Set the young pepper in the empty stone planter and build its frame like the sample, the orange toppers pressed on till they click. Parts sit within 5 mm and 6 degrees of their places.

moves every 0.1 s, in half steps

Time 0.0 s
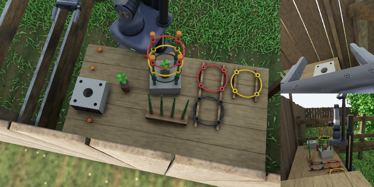C571 R380759429481507402402500519110e433682469

hold
B499501505
B498504517
B496508534
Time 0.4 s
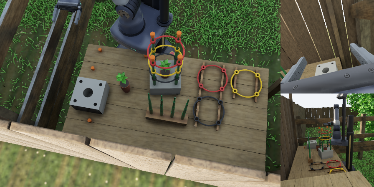C571 R382759426484507402401501516110e433682469

B494512549
B492515559
B491517567
B491516568
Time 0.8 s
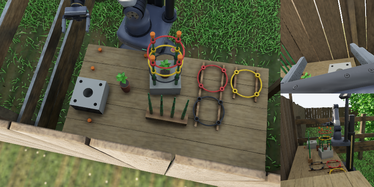C571 R399759410502507400400500498110e441682462

B491515565
B492514558
B494511546
B496507530
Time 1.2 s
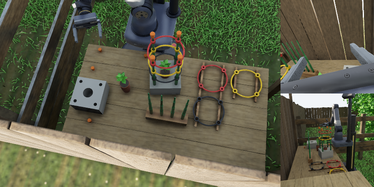C571 R416759400518507402402500482110e449682457

B498503514
hold
hold
B500500500 E493497
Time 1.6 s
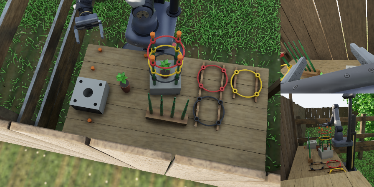C571 R417759399519507402402500481110e451682456

E472489
E439477
E405464
E381455
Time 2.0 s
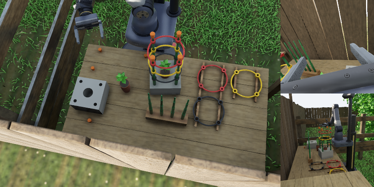C571 R417759399519507402402500481110e451682456

E374451
E384455
E410465
E446479
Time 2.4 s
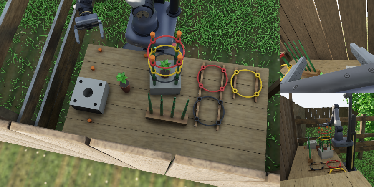C571 R417759399519507402402500481110e451682456

hold
hold
hold
hold
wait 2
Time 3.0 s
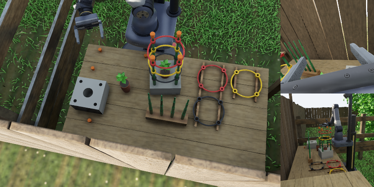C571 R417759399519507402402500481110e451682456

R508524494504498500476
R519552490510496502500
R526574485512496503500
R532588482515494505500
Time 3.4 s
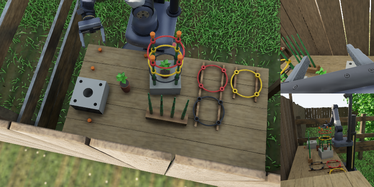C571 R421768397521513403402500479090e445685455

R536596483518494506500
R536602483519494505500
R538602482521494504500
R538602482522494506500
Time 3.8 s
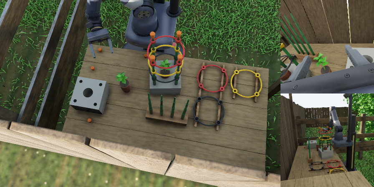C571 R428790393525526407403500474086e432692451

R539602484522494506500
R539602484522494506500
R539600484522496506500
R538600482524496505500
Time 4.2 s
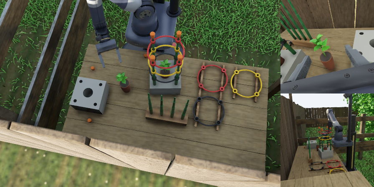C571 R437812389527542413405500470086e420703441

R535592481522498506500
R530580479518500507500
R523562477515500505500
R517542478510500502500
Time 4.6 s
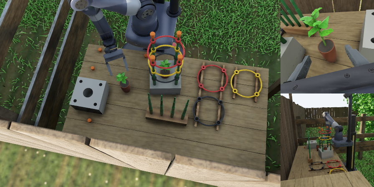C571 R443830385526554420405501469086e414714426

R510522487
R503506497501502502500
hold
hold
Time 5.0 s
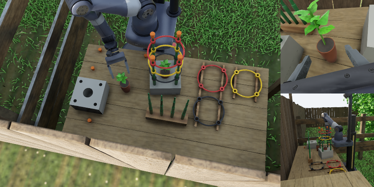C571 R445833383525556421405500470086e414717423

hold
hold
hold
R502498499
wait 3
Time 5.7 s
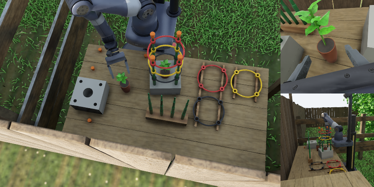C571 R445832383525556421405500470086e414716422

R507514482
R516528465
R518536455
R516534456
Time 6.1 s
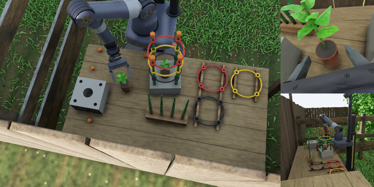C571 R447837377525556421405500469086e415722413

R512528462
R510520472
R505508487
R501502497500498500500
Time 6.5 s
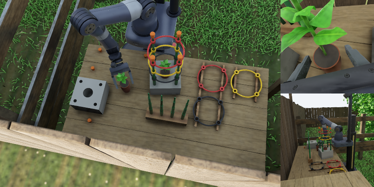C571 R450842371525556421405500469086e418727405

hold
hold
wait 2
R503498501
hold
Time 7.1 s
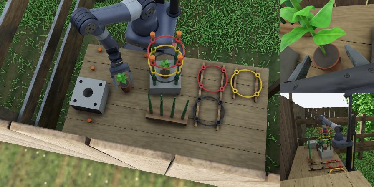C571 R450842371526556421405500469086e418727405

hold
hold
R501500502500500500497
R501500502500500500497
R501500502500500500497
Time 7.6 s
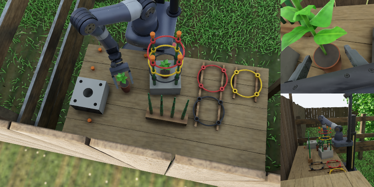C571 R450842371526556421405500469080e418727405

hold
R500498500500500500497
hold
R500500500500500500497
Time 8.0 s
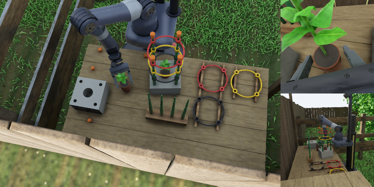C571 R450842371526556422405500469074e418726405

hold
R501500502500500500497
hold
R500498500500500500497
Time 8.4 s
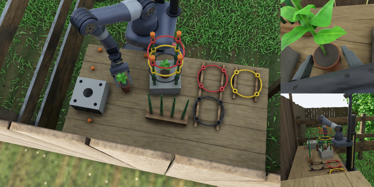C571 R450842371526556422405500469068e418727405

R500498500
R500500500500500500497
R501500502
R501498502500500500497
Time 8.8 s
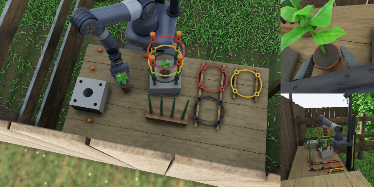C571 R450842371526556422405501469062e418727405

hold
R500500500500500500497
hold
R500500500500500500497
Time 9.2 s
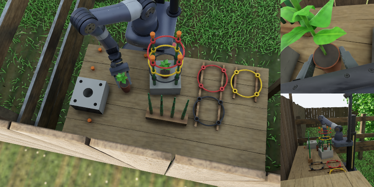C571 R450842371526556422405501469057e418727405

hold
R501498502500500500497
hold
R500498500500500500497
R500498500500500500497
R497486499498500501497
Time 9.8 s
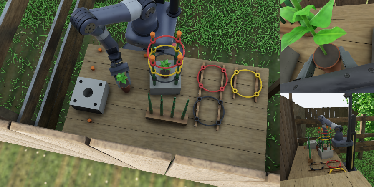C571 R450842371526557422405501469057e418726405

R495464498498498501497
R484442492500494500497
R470424486500492500497
R455418482500492500497
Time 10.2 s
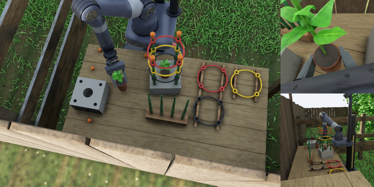C571 R445829368529556423406500465057e424713411

R445418478500494500497
R438424476500498500497
R432430477498500501497
R421438477498502501497
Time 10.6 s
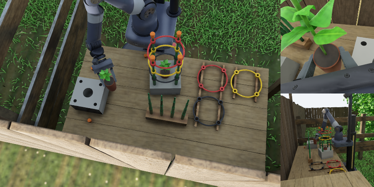C571 R430813363530556423407500463057e432699422

R413450480500504500497
R406464483500506500497
R402478485498508501497
R405494486498508501497
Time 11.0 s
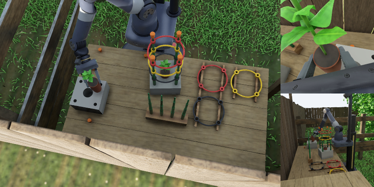C571 R412806359528556422406500467057e431699426

R415508488500506500500
R432518492
R453526496
R473522498
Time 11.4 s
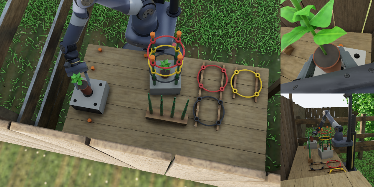C571 R397811357526556421405500469057e422706425

R491510499
R500500500
hold
hold
R502504499
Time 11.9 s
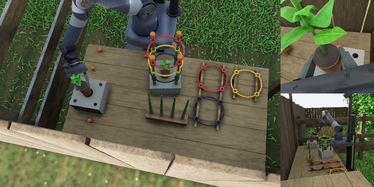C571 R396812357525556421405500469057e421707425

R502512499
R502522499
R502530499
R502540499
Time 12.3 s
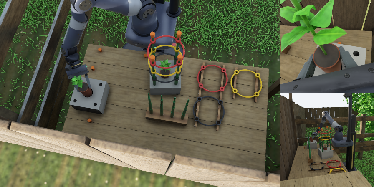C571 R396818356526556421405500469057e419710423

R501550502
R501554502
R501550502
R503540501
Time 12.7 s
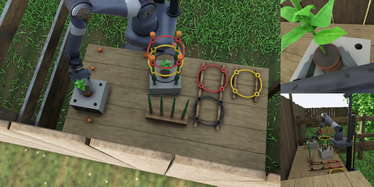C571 R396829356526556421405500469057e414718421

R501528502
R501516502
hold
hold
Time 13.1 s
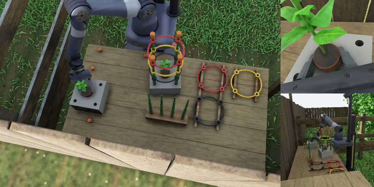C571 R396832356526556421405500469057e412722420

R503500501500500500516
hold
hold
hold
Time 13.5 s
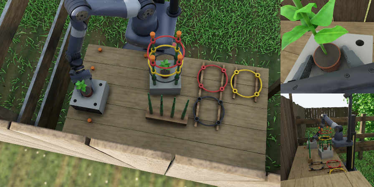C571 R396832356526556421405500469073e412722420

R497490512
R490474533
R492460553503504497500
R506454565509508490500
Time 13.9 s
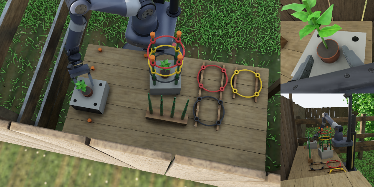C571 R395828363525556421405501470073e412717425

R533454564515508483500
R566456555519508479500
R591456535521504478500
R599452513519500479500
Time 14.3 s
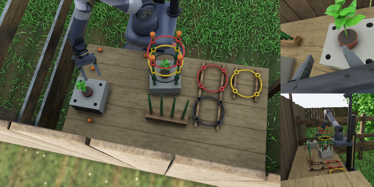C571 R410817375530563429405520477073e422704431

R595448493515498485500
R591442479511496491500
R587438470510494493500
R584436462508494494500
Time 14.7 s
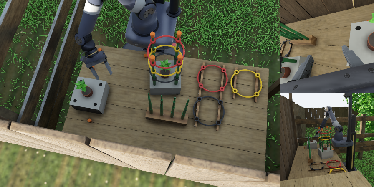C571 R429804370537567436407529477073e439691430

R581436460506494500500
R577436457505496502500
R575436457505496502500
R575436457504496505500
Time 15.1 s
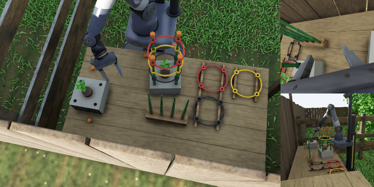C571 R446790360537571440407528476073e458683433

R575434457502496506500
R575434457503496507500
R574438458504498509500
R575436457502498510500
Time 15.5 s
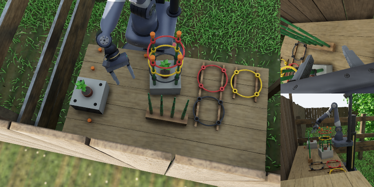C571 R462776351534575443406523475073e473679441

R575438457499498513500
R577442457500500515500
R575448456498502516500
R568458456499502518500
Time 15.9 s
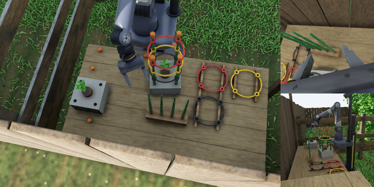C571 R479764341524578442404511474073e479677448

R558474456499502518500
R538496462498504516500
R523506473498504512500
hold
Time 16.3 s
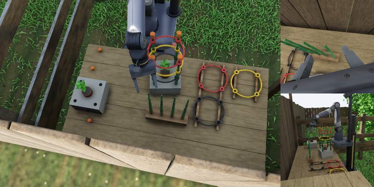C571 R487763334514580441403500476073e481678445

hold
R498500501
hold
R501512493500500500473
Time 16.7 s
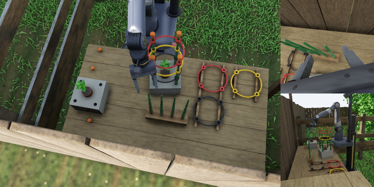C571 R487764334515579441403500476073e481678444

R504534479
R505544472500498500500
R505540472
R503526481
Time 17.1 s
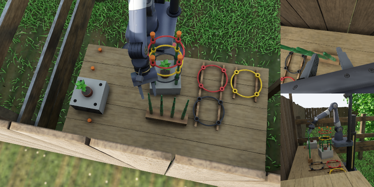C571 R489772328515580441403500476046e481679435

R501512493
hold
hold
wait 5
R499500503500500500460
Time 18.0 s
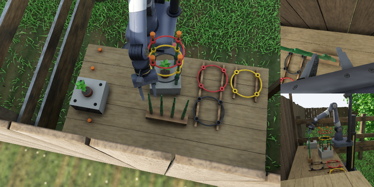C571 R489773328515580441403500476046e481680434

R499500503500500500460
R498498501500500500460
R498498501
hold
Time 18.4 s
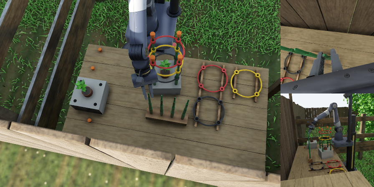C571 R489773328515580441403500476014e481680434

hold
hold
hold
R498486501
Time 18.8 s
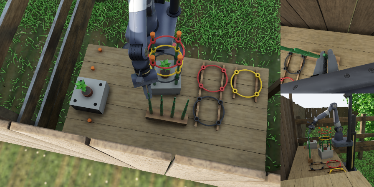C571 R489773328515580441403500476006e481680434

R498460501
R498434501
R501418502
R486416502498504501500
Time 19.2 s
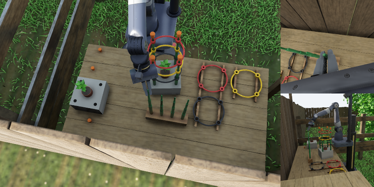C571 R488759328515580441403500476006e481679440

R458420503498508501500
R430436504500514500500
R408454504500518500500
R398470504500518500500
